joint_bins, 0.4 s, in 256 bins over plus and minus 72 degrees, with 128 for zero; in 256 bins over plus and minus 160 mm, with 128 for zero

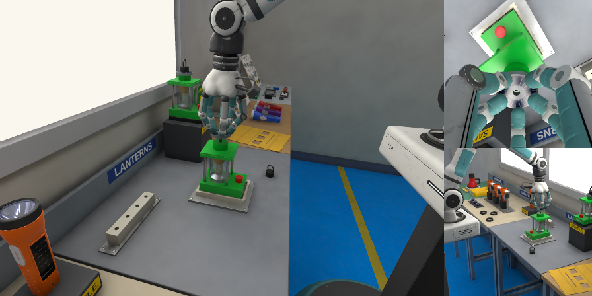R joints 4 22 103 -2 54 1, 585 -40 204, 2 -3 -100, 100 -6 2, 34, tips 0 -24 147, 24 -7 146, 12 16 144, -17 25 148, -20 -6 144. Torso joints 657. Camera 492 548 428, 13 -89 -43, -98 -17 5

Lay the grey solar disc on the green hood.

128 130 129 128 126 128 31 128 128 128 128 128 128 128 128 128 128 128 128 128 128 128 128
